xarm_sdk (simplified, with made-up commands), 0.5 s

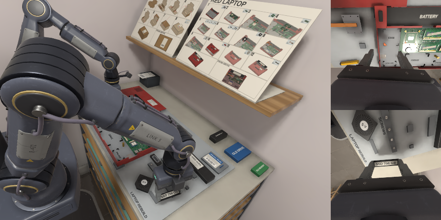R 386 -395 75, 1 -1 -100, 98 -22 1, 69. L 420 143 104, 0 0 -100, -9 -100 0, 70. Base. Camera 134 -632 620, 53 64 -55, 81 -58 10
right.set_servo_cartesian([386.1, -394.7, 74.8, 179.5, 0.4, 77.5])
right.set_gripper_position(535)
left.set_servo_cartesian([420.3, 142.8, 103.6, 179.9, 0.1, -5.2])
left.set_gripper_position(538)
base.move(0.0, 0.0, 0.0)

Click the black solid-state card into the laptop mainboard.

right.set_servo_cartesian([419.0, -284.4, 81.4, 180.0, 0.1, 47.7])
right.set_gripper_position(515)
left.set_servo_cartesian([420.8, 142.9, 103.2, 179.9, 0.1, -5.2])
base.move(-0.1, -0.1, 0.0)
